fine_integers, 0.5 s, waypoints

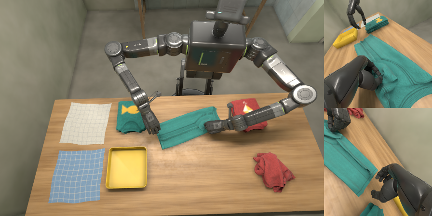R 429 -302 103, 0 0 -100, 80 60 0, 35, tips 15 22 124, 21 72 125, 4 72 125, -12 72 122, -28 75 109. L 371 31 29, -25 -5 -97, -21 98 0, 0, tips 16 -40 122, 16 -56 123, 7 -45 63, -10 -42 56, -22 -42 51. Base. Camera 758 -221 1074, -42 -4 -91, -9 100 -1
42865,-30211,10308,14116,28051,26,3526,1503,2166,12423,2083,7225,12519,415,7159,12509,-1248,7222,12182,-2792,7503,10938,37107,3072,2886,3020,-28691,409,0,1597,-3971,12217,1642,-5568,12301,666,-4486,6275,-996,-4167,5634,-2179,-4164,5111,0,0,0

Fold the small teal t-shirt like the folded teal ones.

42857,-30197,10317,14116,28050,28,3534,1520,2159,12420,2080,7253,12517,413,7152,12513,-1251,7214,12185,-2778,7565,10939,37115,3007,3386,3044,-28873,334,0,1593,-4598,12060,1677,-4978,12146,656,-4414,6339,-996,-4264,5579,-2122,-4093,5133,0,0,0
